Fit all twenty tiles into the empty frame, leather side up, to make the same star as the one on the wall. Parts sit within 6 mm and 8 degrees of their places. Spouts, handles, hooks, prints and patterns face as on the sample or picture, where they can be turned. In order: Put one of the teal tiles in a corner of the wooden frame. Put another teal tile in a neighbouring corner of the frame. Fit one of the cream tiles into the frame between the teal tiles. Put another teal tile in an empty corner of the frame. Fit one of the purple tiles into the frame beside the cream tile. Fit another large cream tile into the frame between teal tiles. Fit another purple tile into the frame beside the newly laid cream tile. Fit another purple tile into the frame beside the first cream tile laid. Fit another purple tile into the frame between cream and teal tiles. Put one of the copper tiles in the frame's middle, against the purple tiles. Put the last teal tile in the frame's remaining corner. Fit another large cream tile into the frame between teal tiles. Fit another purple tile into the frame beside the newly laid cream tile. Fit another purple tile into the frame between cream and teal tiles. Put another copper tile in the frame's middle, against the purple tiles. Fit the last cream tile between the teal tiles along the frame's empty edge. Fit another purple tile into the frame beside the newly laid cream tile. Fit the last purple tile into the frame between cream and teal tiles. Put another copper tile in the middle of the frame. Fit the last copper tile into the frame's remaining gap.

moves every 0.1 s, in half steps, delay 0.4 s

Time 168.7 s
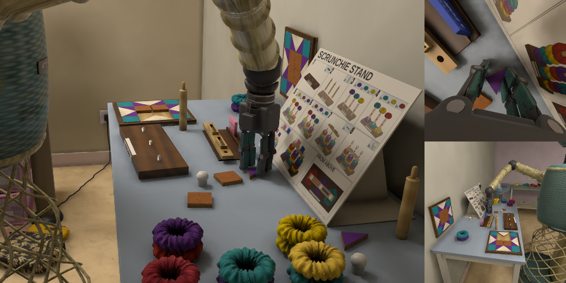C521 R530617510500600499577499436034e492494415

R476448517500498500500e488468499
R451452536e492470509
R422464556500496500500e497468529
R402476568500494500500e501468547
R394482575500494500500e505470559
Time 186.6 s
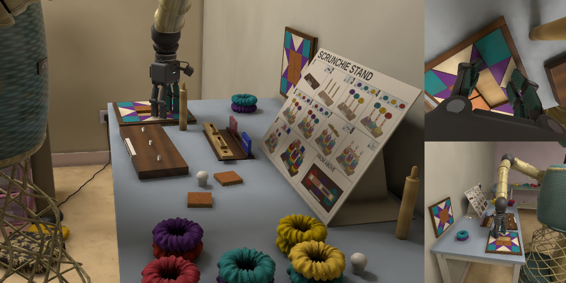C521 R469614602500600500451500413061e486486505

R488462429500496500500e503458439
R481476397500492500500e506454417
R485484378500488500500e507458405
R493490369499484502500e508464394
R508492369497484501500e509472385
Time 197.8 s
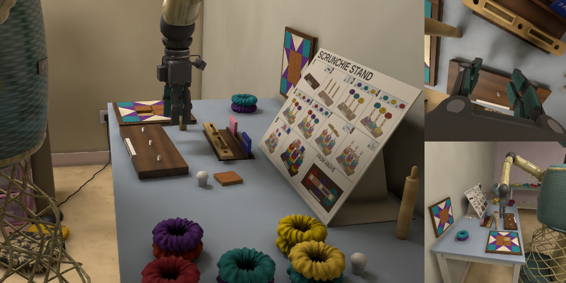C521 R484600543500600501534500406061e491476443

R568500399498496499500e474514404
R567504400498496499500e471514412
R557510411e475516427
R546516427500498500500e481518443
R531532456e497522473
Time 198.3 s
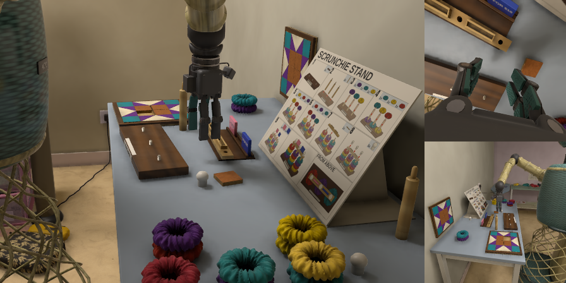C521 R502599514501600500538500407061e485479412

R515544479e508524496
R505540493e511520505
R500526500498500499500e510514510
R499512502
hold
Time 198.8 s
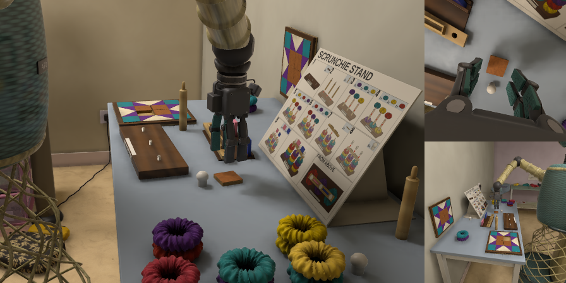C521 R513606497500600500540500408061e481485399

hold
hold
R500506500
R500516500
R502524501
R500528500
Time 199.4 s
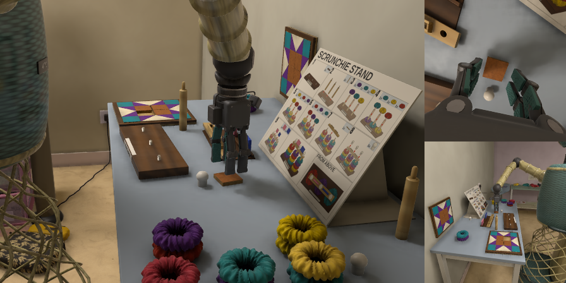C521 R513610497501600500540500408062e483487400

R499524502
R499514502e506512502
hold
R500502500
hold
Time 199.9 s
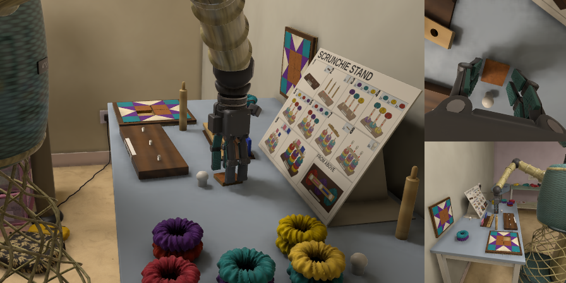C521 R513616497500600500540500408061e484489402

hold
R499498502500500500485
hold
hold
hold
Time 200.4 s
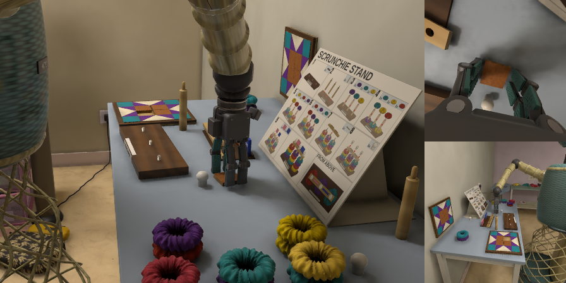C521 R513617497501600500540500408062e485490402

R500498500
R500484500500500500496
R498468503
R488456514e490476500
R477450530e493474510
R457460558500502500500e505474538
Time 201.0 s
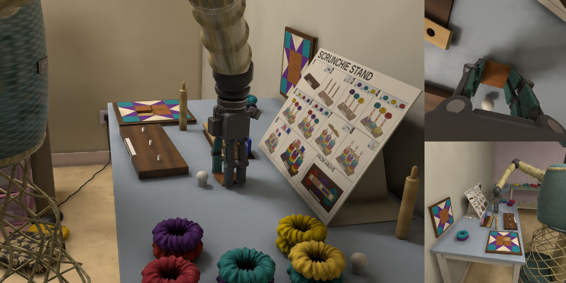C521 R513616497500600500540500408049e485490402

R440476587e519474567
R428488601503504499500e525480583
R424494606504504501500e526484589
R424498606506504499500e525490598
R424500606506504499500e522492602
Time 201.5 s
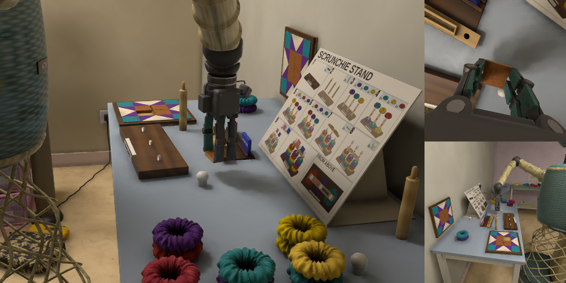C521 R506605506501600500539500408049e484484405

R428500611506504499500e520496609
R433500611503506499500e516498613
R436500614503506499500e511502617
R438500615506504499500e505504615
R442500615506504499500e500506616
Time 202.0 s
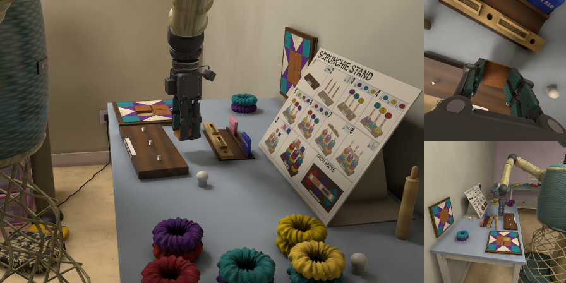C521 R486604536502600503535502406049e491479432

R445500618506504499500e495508616
R447500619506504499500e490512617
R451500620504504498500e485514613
R454502616504504498500e480518610
R456508609e478520602
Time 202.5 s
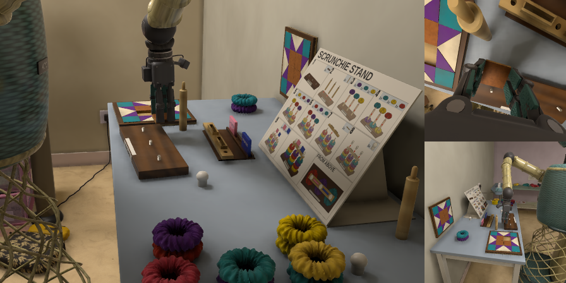C521 R469604568504600506531504405049e493479465

R464514587503502499500e481522584
R473520564e484520562
R489524534e492518536
R499522509503500499500e501516513
R503512499
